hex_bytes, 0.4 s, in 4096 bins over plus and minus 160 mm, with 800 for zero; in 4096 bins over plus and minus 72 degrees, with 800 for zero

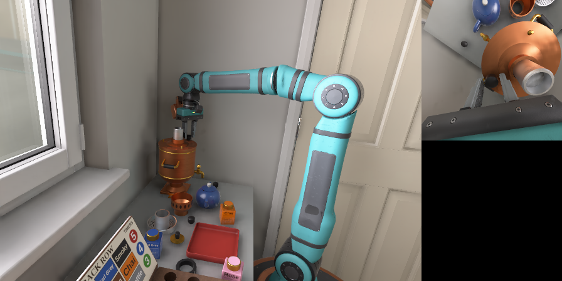R -71 314 1046, 0 100 0, -75 0 -66, 34. Camera 558, 2 30 95, 100 -8 0

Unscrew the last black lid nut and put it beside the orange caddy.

8008008008008037FCFFF
